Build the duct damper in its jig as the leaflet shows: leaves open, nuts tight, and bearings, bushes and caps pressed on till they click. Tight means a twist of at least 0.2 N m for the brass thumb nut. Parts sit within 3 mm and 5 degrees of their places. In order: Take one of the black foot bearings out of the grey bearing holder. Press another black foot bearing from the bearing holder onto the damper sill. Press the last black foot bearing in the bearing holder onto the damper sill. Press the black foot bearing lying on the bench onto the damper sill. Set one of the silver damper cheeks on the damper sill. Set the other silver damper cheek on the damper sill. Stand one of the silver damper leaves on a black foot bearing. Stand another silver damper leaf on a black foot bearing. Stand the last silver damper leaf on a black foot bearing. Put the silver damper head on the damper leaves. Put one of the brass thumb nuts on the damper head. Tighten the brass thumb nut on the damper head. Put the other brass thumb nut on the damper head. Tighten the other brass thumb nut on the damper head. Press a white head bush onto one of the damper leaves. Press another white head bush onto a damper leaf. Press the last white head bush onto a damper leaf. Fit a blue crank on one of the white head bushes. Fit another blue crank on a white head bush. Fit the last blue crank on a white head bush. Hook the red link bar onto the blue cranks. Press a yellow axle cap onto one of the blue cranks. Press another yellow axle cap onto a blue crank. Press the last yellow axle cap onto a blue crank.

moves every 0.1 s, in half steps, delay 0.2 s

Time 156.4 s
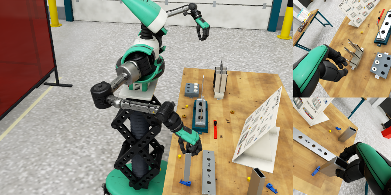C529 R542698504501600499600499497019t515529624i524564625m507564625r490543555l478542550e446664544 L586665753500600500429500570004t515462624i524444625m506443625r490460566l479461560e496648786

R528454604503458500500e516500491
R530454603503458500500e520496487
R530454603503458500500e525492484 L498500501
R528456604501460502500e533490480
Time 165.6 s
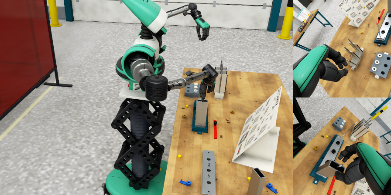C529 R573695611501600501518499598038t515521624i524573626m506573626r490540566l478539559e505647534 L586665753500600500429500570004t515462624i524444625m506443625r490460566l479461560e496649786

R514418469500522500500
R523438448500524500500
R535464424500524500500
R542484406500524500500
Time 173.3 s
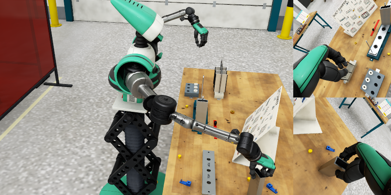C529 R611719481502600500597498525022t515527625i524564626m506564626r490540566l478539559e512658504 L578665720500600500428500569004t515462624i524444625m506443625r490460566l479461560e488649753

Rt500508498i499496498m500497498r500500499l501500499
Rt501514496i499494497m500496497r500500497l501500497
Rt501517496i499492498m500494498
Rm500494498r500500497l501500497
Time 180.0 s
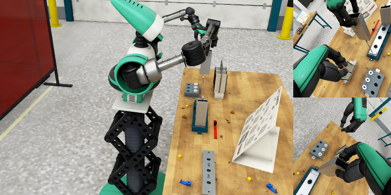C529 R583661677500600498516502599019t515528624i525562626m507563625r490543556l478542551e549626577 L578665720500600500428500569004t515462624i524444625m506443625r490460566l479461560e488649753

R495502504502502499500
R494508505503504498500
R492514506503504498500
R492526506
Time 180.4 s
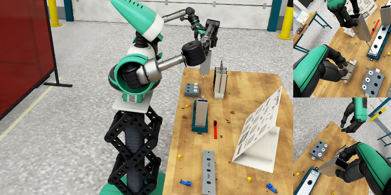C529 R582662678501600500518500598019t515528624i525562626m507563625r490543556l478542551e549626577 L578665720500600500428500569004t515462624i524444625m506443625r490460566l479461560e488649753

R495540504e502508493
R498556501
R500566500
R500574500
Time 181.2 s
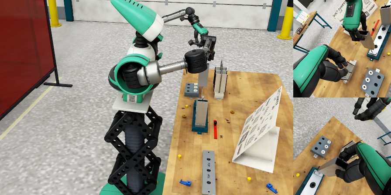C529 R582687679501600500519500598019t515528624i525562626m507563625r490543556l478542551e552638575 L578665720500600500428500569004t515462624i524444625m506443625r490460566l479461560e488649753

R498566501e506560498
R498550501e503542500
R498532501e501528502
R500512500t503515496m499494498e500514500
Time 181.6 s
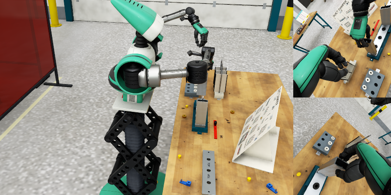C529 R582701679501600500519500598019t515528624i525562626m507563625r490543556l478542551e554650574 L578665720500600500428500569004t515462624i524444625m506443625r490460566l479461560e488649753

hold
hold
hold
hold
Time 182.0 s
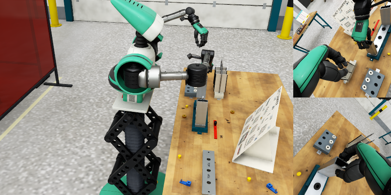C529 R582703680501600500519500598019t516528624i525562626m506563626r490543556l478542551e554652574 L578665720500600500428500569004t515462624i524444625m506443625r490460566l479461560e488649753

R500500497
R500504497
R502506496500498500500
R502506496
R500504497500498500500
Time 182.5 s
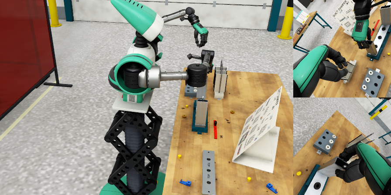C529 R582704679501600500519500598019t516528624i525562626m506563626r490543556l478542551e554653574 L578665720500600500428500569004t515462624i524444625m506443625r490460566l479461560e487649753

R499504498
R499504498
R500504500
R500504500
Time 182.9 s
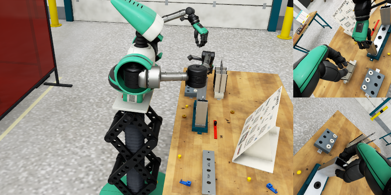C529 R582705679501600500517500598019t516528624i525562626m506563626r490543556l478542551e554654574 L578665720500600500428500569004t515462624i524444625m506443625r490460566l479461560e487649753

R497504500
R496506498
R499506498
R499506498
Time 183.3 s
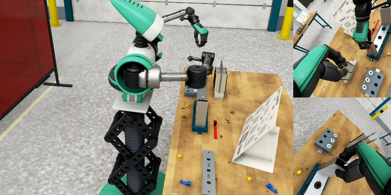C529 R582707679501600500517500598019t516528624i525562626m506563626r490543556l478542551e554654574 L578665720500600500428500569004t515462624i524444625m506443625r490460566l479461560e487649753

R499504498
R499502498
Re500512500
R500500500
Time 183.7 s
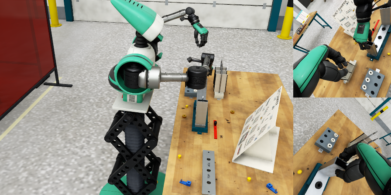C529 R582708678501600500517500598019t516528624i525562626m506563626r490543556l478542551e554655573 L578665720500600500428500569004t515462624i524444625m506443625r490460566l479461560e487649753

Rt501515495
hold
hold
Rt501508498i499496499m500497499
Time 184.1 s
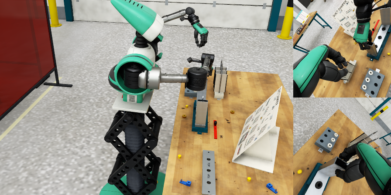C529 R582708678501600500517500598019t515528624i525562626m506563626r490543556l478542551e554656573 L578665720500600500428500569004t515462624i524444625m506443625r490460566l479461560e488649753

Rt501500500i500501500m500499500
Rt500499500m500501500
Rt500499500i500502500m500502500
Rt500499500i500502500m500503500
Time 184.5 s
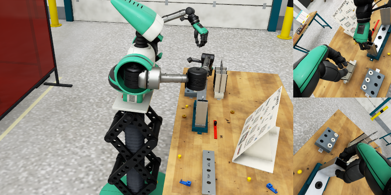C529 R582708678501600500517500598022t515526624i525564626m506564626r490543556l478542551e554656573 L578665720500600500428500569004t515462624i524444625m506443625r490460566l479461560e488649753

R499500498t500498500i500503500m500503500
Rt500496500i500506500m500505500r500500503l501498502
Rt500497500r500499504l500499503
R500500500t500499500i499503499r500498507l501498506
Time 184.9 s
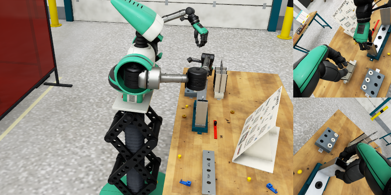C529 R582708678501600500517500598028t515524624i525568626m506568626r490543557l478541551e554656573 L578665720500600500428500569004t515462624i524444625m506443625r490460566l479461560e488649753

Rm500501499l500500504
Rr500501503l500500502
Rr500500502l500500502
Rr500500502
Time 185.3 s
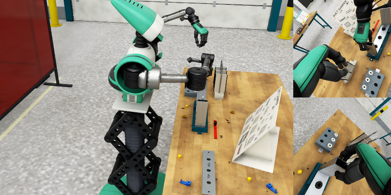C529 R582708678501600500517500598032t515523624i524570625m506570625r490541563l478540557e554656573 L578665720500600500428500569004t515462624i524444625m506443625r490460566l479461560e488649753

Rr500499502
Rl501500501
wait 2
R500492500l500499501 L506502498500504500500t500506500i500494500m500494500
R500482500 L515506494500512500500t500510500i500490500m500490500
R500466500 L528514491500522500500m500492500
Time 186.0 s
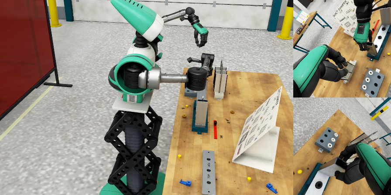C529 R582708678501600500517500598032t515523624i524571625m506570625r490540566l479539559e554656573 L579665720500600500428500570007t515464624i524442625m506442625r490460566l479461560e488649753

R499452496 L540522487500530500500
R499436486500502500500 L556528481500542500500
R498424474500506500500e498456471 L568532477500550500500
R493416458500510500500 L574534475500554500500
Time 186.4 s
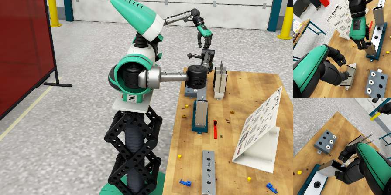C529 R581698677502600500518500598032t515523624i524571625m506570625r490540566l478539560e554652572 L587669718500600500446500584023t515472624i524434625m506434625r490460566l479461560e500649753

R488414444500512500500 L576536475500556500500
R484412432500514500500 L575536473502556499500
R483410425498516501500 L574536475502556499500
R483410420500516503500e475450431 L563540477502550499500
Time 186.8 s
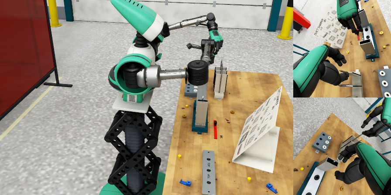C529 R579680666502600501526499596032t515523624i524571625m506570625r490540566l478539560e552642560 L603677713499600500484500599024t515472624i524434625m506434625r490460566l479461560e525651748

R481414419500516503500e471454432 L554542482499542498500
R481422414498518501500 L540540487500530497500
R478436411498518501500 L527534490502520499500
R478454404498516501500 L514524495502512499500
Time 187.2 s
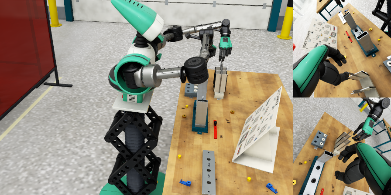C529 R576662649502600501538499592032t515523624i524571625m506570625r490540566l478539560e546633545 L616686709500600499516501599024t515472624i524434625m506434625r490460566l479461560e543654738

R476472395498516501500 L504516499
R474486389498516501500e440504410 L500508500
R473496385500516503500e429510409
R474500382500518503500
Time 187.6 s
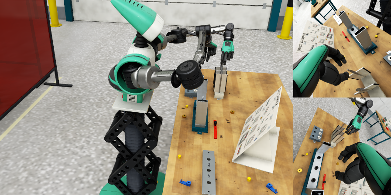C529 R571655627502600501549498587032t515523624i524571625m506570625r490540566l478539560e536633527 L618690708500600500521500598024t515472624i524434625m506434625r490460566l479461560e546655735

R473502380498518504500
R473502380497516502500
R474502382498516501500
R472500383500516503500
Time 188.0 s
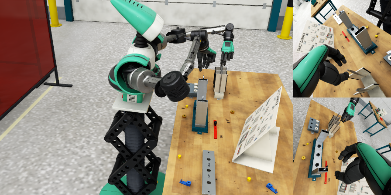C529 R565655599502600500561499579032t515523624i524571625m506570625r490540566l478539560e518638509 L618690708500600500521500598024t515472624i524434625m506434625r490460566l479461560e546655735

R472500383500516503500
R474500382498516501500
R473502380497518502500
R473502380498516504500
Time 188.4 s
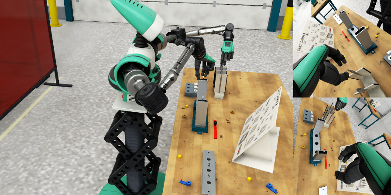C529 R560655577502600501569498572032t515523624i524571625m506570625r490540566l478539560e495644499 L617690708500600500521500598024t515472624i524434625m506434625r490460566l479461560e546655735

R474502382500516503500
R475504384498516501500
R475508384498518501500
R473514385500518503500e424522509
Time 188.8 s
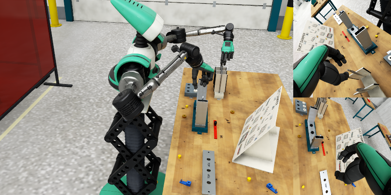C529 R555655551501600500578499563032t515523624i524571625m506570625r490540566l478539560e473648498 L617690708500600500521500598024t515472624i524434625m506434625r490460566l479461560e546655735

R473520385498516501500
R475526386500516500500
R475530391498516501500
R477526407498514501500
